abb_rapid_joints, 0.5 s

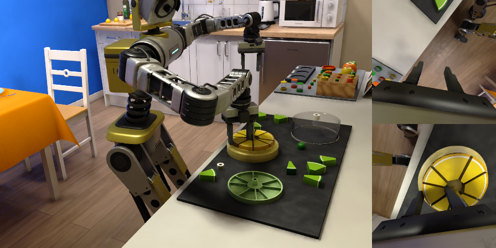R joints 78 40 -89 120 -102 89 -37, 355 -118 881, 0 0 -100, 89 46 0, 53. L joints 97 84 -87 118 -84 99 -43, 344 370 996, 0 0 -100, -98 -21 0, 53. Torso joints 397. Base. Camera 480 -1226 1411, -25 89 -39, 97 25 -5
T_ROB_R: MoveAbsJ [77.5,40.0,-88.7,119.9,-101.6,89.0,-37.4], vmax, fine, tool0;
T_ROB_R: g_MoveTo 52.6;
T_ROB_L: MoveAbsJ [97.5,84.0,-86.9,118.3,-84.1,99.1,-43.1], vmax, fine, tool0;
T_ROB_L: g_MoveTo 52.7;
Set_torso [396.5];
Set_base [0.0,0.0,0.0];

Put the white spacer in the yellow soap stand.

T_ROB_R: MoveAbsJ [79.9,54.4,-85.6,129.8,-97.1,90.8,-26.6], vmax, fine, tool0;
T_ROB_R: g_MoveTo 37.6;
T_ROB_L: MoveAbsJ [97.3,84.1,-87.1,118.4,-84.3,98.8,-43.1], vmax, fine, tool0;
Set_torso [398.4];
